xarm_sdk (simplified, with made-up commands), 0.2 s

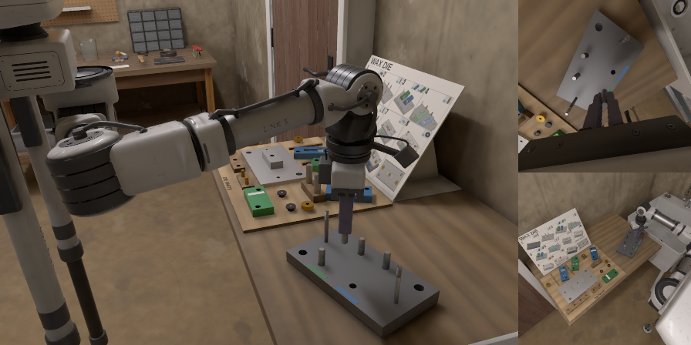R 619 -348 135, 0 1 -100, -51 -86 -1, 11. Base. Camera 305 -868 519, 28 86 -43, 94 -33 -5
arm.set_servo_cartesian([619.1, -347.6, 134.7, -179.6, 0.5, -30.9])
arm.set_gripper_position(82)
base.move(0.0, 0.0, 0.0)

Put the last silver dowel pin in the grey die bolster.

arm.set_servo_cartesian([620.9, -375.7, 105.4, -179.8, 0.3, -30.9])
arm.set_gripper_position(0)
base.move(-0.2, -0.1, 0.0)
